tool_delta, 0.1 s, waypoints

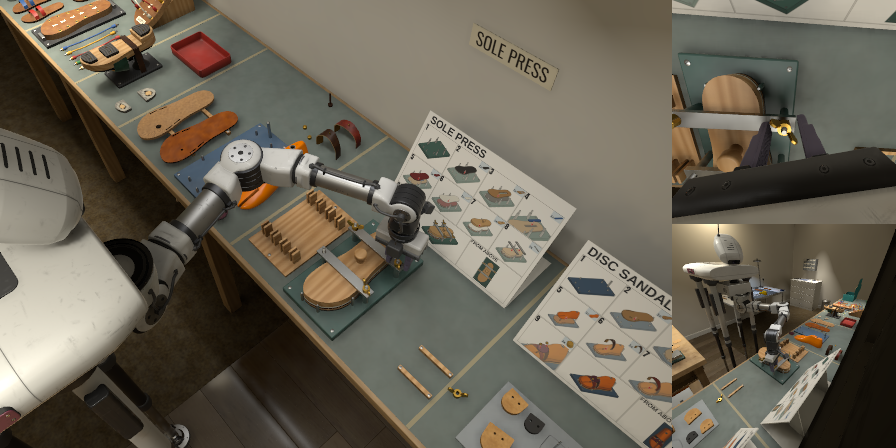R 137 1119 715, 0 100 1, 85 0 -52, 36. Base. Camera 2043, -1 80 59, 100 1 0

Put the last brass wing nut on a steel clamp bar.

R497503479501500499500 B500500500
